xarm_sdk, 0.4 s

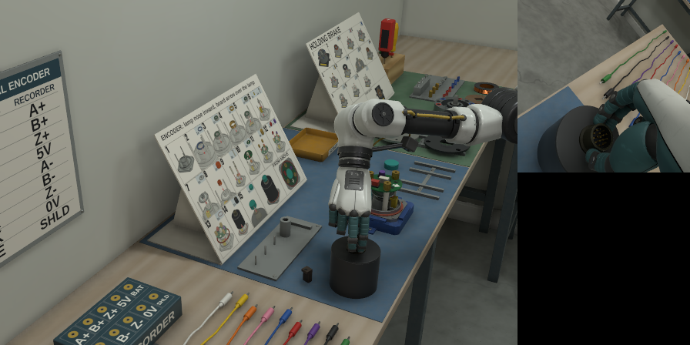R 616 -58 105, 0 0 -100, 35 94 0, 27, tips 15 25 125, 24 68 126, 6 67 125, -10 40 66, -21 39 60. Base. Camera 1015 934 797, -18 -87 -46, -98 20 0
arm.set_servo_cartesian([615.8, -57.6, 105.1, -179.8, 0.1, 159.7])
arm.set_gripper_position(240)
arm.move_thumb(15.2, 25.4, 124.5)
arm.move_index(23.5, 67.8, 125.6)
arm.move_middle(6.4, 67.2, 125.2)
arm.move_ring(-10.1, 40.1, 66.3)
arm.move_little(-21.1, 39.0, 59.8)
base.move(0.0, 0.0, 0.0)

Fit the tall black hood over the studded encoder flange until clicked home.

arm.set_servo_cartesian([615.8, -57.8, 104.8, -179.8, 0.1, 159.7])
arm.set_gripper_position(71)
arm.move_thumb(18.1, 53.3, 114.8)
arm.move_index(21.7, 53.2, 121.1)
arm.move_middle(5.2, 53.9, 119.7)
arm.move_ring(-10.0, 39.9, 61.2)
arm.move_little(-20.3, 40.0, 55.2)
